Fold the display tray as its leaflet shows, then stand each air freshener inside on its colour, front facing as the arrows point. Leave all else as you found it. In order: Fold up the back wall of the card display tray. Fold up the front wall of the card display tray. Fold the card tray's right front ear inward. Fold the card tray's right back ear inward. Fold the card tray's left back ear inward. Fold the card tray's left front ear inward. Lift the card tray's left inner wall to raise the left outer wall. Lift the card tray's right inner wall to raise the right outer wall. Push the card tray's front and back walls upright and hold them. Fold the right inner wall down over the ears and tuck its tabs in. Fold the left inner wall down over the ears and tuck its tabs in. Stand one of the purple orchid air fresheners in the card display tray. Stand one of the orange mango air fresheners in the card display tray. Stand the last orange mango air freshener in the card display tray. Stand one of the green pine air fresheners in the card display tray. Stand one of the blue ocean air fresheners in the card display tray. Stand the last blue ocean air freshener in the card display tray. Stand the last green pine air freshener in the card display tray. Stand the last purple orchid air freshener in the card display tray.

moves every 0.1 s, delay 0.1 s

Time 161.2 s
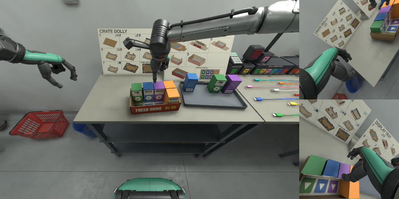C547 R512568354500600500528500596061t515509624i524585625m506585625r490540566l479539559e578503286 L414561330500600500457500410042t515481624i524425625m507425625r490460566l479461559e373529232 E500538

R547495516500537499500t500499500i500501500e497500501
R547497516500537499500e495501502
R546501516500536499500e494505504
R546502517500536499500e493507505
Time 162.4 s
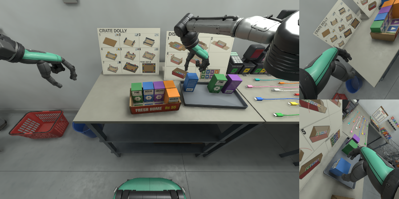C547 R561571371500600500600500496062t515508624i524586625m506585625r490540566l479539559e568514293 L414560330500600500457500410042t515481624i524425625m507425625r490460566l479461559e372529232 E500538

R502500501500501500500
hold
hold
hold
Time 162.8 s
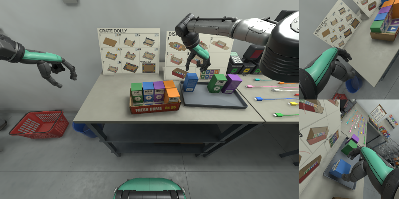C547 R562571371500600500600500495062t515508624i524586625m506585625r490540566l479539559e567515293 L414561330500600500457500410042t515481624i524425625m507425625r490460566l479461559e372529232 E500538

hold
R500509496
R499518494
R500521495
R500518497500501500500
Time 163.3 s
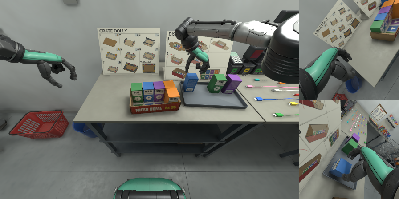C547 R561576370500600500600500495062t515508624i524586625m506585625r490540566l479539559e569516293 L414561330500600500457500410042t515481624i524425625m507425625r490460566l479461559e372529232 E500538

R500516498
R500514499
R500508500
hold
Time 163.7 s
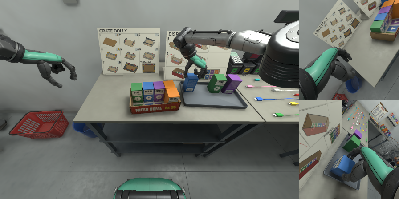C547 R562582369500600500600500494062t515508624i524586625m506585625r490540566l479539559e570519293 L414561330500600500457500410042t515481624i524425625m507425625r490460566l479461559e373529232 E500538

hold
Rt500503500i500497500m500497500
Rt500505500i500495500m500495500
Ri500495500m500495500
Rt500504500i500495500m500495500
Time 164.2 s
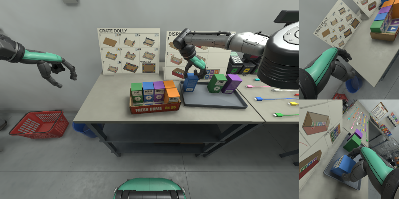C547 R562582369500600500600500494056t515512624i524582625m506582625r490540566l479539559e569519293 L414561330500600500457500410042t515481624i524425625m507425625r490460566l479461559e373529232 E500538

Rt500504500i500495500m500495500
Rt500499500i500495500m501500500
Rt500503500i500499500m500499500
Rt500508499i499498499m500497499r500500498l500501499
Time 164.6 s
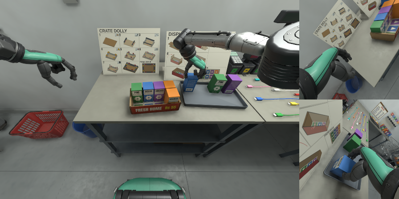C547 R562582369500600500600500494052t515512625i524578626m507579626r490540566l479539559e569519293 L414561330500600500457500410042t515481624i524425625m507425625r490460566l479461559e372529232 E500538

Rt501513499i499497500m499495499r500500497l501500497
Ri499495500m500495499
Rt501512499i500493500m500493499r500500497l501500497
R500494500i500493499r500500497
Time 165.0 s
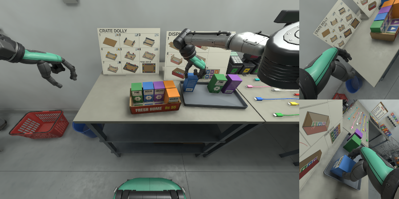C547 R562582369500600500600500494050t515514624i523579626m506579625r490540563l479539557e569519293 L414561330500600500457500410042t515481624i524425625m507425625r490460566l479461559e372529232 E500538

R500487500l500500498
R500475500r500500497l500500498e500487496
R500465499e498481496
R500459499r500501497l500501498
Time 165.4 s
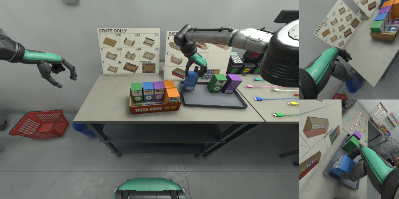C547 R561576369500600500600500494049t515514625i524578625m506578625r490540560l479539554e569515292 L414561330500600500457500410042t515481624i524425625m507425625r490460566l479461559e372529232 E500538

R500459499
R500458500
R500460500t500512498r500501498l500501499
R500475500
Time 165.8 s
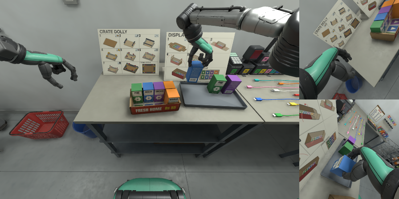C547 R562559369500600500600500494049t515514625i524578625m506578625r490541558l479540553e568509291 L414561330500600500457500410042t515481624i524425625m507425625r490460566l479461559e372529232 E500538

R500490500
Rr500501499l500501499
hold
hold
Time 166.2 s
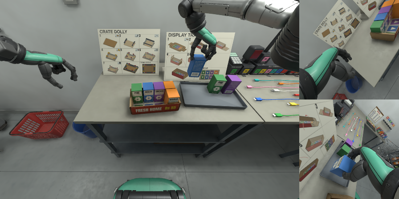C547 R562555369500600500600500494049t515514624i524578625m506578625r490542556l478541551e567508291 L414561330500600500457500410042t515481624i524425625m507425625r490460566l479461559e372529232 E500538

hold
R491498494500486500500
R481497489500471500500e530479485
R477496485500464501500
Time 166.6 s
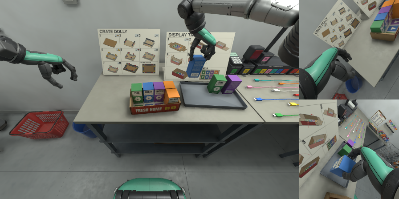C547 R558554367501600500599499514049t515514624i524578625m506578625r490542556l478542551e573504288 L414561330500600500457500410042t515481624i524425625m507425625r490460566l479461559e373529232 E500538

R477497484500464501500
R477497485500465501500
R476497487500465500500e524492485
R476497487500465500500e522493485
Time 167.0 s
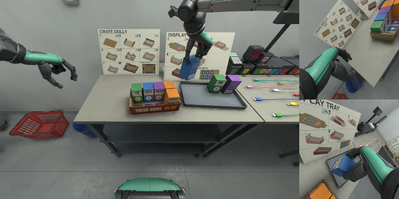C547 R548553362500600500580499560049t515514624i524578625m506578625r490542556l478542551e585500282 L414561330500600500457500410042t515481624i524425625m507425625r490460566l479461559e372529232 E500538

R477497486500464500500e522498487
R477497486499464501500e522502488
R477498486499465501500e520502488
R477498486500465501500
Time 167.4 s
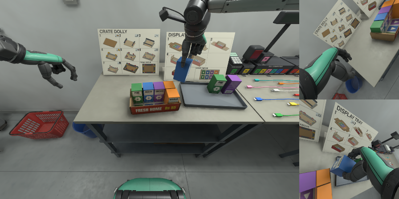C547 R538552356501600500540500592049t515514624i524578625m506578625r490542556l478542551e593499277 L414561330500600500457500410042t515481624i524425625m507425625r490460566l479461559e372529233 E500538

R477498486500465501500
R477500487500465501500
R477500487500465501500e512509495
R477500487500464500500e510508496
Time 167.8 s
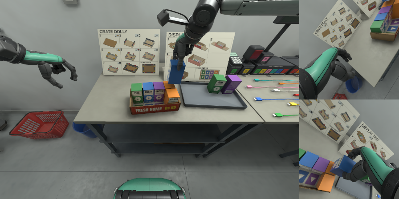C547 R529552350500600500490500600049t515514624i524578625m506578625r490542556l478542551e600503274 L414561330500600500457500410042t515481624i524425625m507425625r490460566l479461559e372529232 E500538

R477500486500464500500e508511499
R477501486499465501500e505512502
R477502486499465501500e501512505
R477502487500464501500e498514508
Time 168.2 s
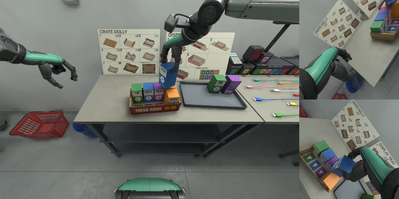C547 R519553345501600500443500582049t515514624i524578625m506578625r490542556l478542551e601507274 L414561330500600500457500410042t515481624i524425625m507425625r490460566l479461559e372529233 E500538

R477502487500464501500e494514511
R477503487499464500500e491514513
R477502486500464500500e487514515
R477502486500464501500e484513516
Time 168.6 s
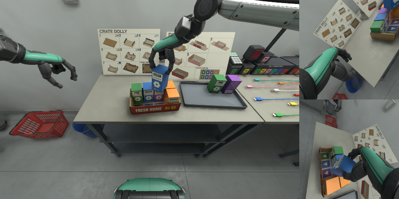C547 R509554339501600500410500543049t515514624i524578625m506578625r490542556l478542551e598513279 L414561330500600500457500410042t515481624i524425625m507425625r490460566l479461559e372529232 E500538

R477503486500465501500
R479502488500469500500
R483502490500474500500
R489501493500482500500
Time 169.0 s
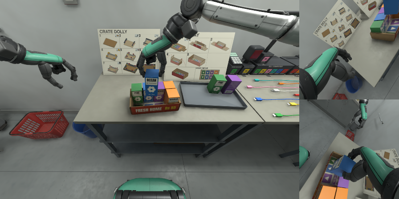C547 R501555334500600500400500500049t515514624i524578625m506578625r490542556l478542551e590517286 L414561330500600500457500410042t515481624i524425625m507425625r490460566l479461559e373529232 E500538

R493500496500489500500
R497499498
hold
R501500500500500500500
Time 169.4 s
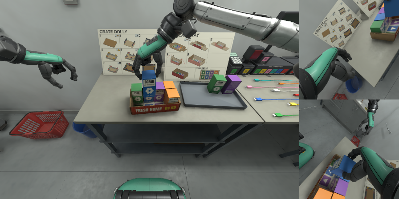C547 R499555333500600500401500490049t515514624i524578625m506578625r490542556l478542551e587519287 L414561330500600500457500410042t515481624i524425625m507425625r490460566l479461559e372529232 E500538

hold
Rt502512499r499501500
hold
R500501499
R501505499
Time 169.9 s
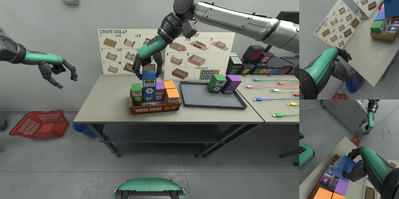C547 R499555333500600500401500490049t516514624i524578625m506578625r490543556l478542551e587519287 L414561330500600500457500410042t515481624i524425625m507425625r490460566l479461559e373529232 E500538

R501511499
R500515500
R500520500e502506500
R500523500e502507500
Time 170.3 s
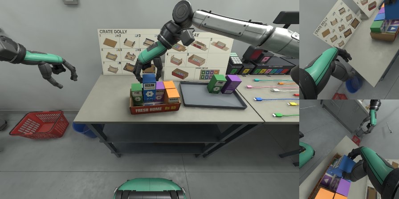C547 R499562333500600500401500490049t516514624i524578625m506578625r489543556l478542551e588521287 L414561330500600500457500410042t515481624i524425625m507425625r490460566l479461559e372529232 E500538

R500523500t500513499e502508500
R500523499e501509501
R500525499e501510501
R500528498e502511500
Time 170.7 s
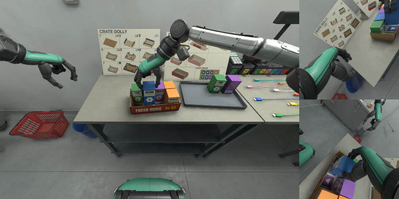C547 R499572333500600500401500490049t516514625i524578625m506578625r489543556l478542551e589525288 L414561330500600500457500410042t515481624i524425625m507425625r490460566l479461559e372529232 E500538

R500526499
R500523499
R500517499
R500512499t500509499i499496500m500496499
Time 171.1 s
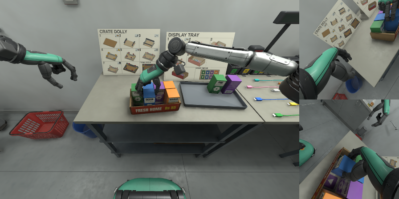C547 R499582332500600500401500490049t516514625i524578625m506578625r489543556l478542551e589529288 L414561330500600500457500410042t515481624i524425625m507425625r490460566l479461559e372529232 E500538

Rt500503500i500499500m500498500
Rt500499500i500501500m500501500
Rt500499500i500501500m500501500
Rt500498500i500502500m500502500
Rt500498500i500502500m500502500
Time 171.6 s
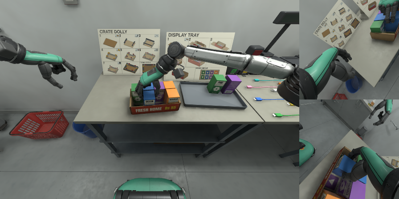C547 R499583332500600500401500490054t516511625i524580626m507580626r489543556l478542551e589530288 L414561330500600500457500410042t515481624i524425625m507425625r490460566l479461559e373529232 E500538

R500500500t500495500i500505500m500506500r500499501l500499501
Rt500497500m500505500r500500503
Rr500499504l501498505
Rt499500500r501497505l501499503
R500497500r500498506l501499503
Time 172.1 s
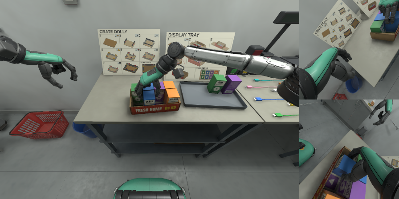C547 R499583333500600500401500490062t516508625i524585626m507585626r490542559l478540554e589530288 L414561330500600500457500410042t515481624i524425625m507425625r490460566l479461559e372529233 E500538

R501481500l501499504
R504465501500501500500t500497500i500504500m500503500r500501503
R519464506500509500500r500500502l500500503e514482491
R536474512500518500500e526483483
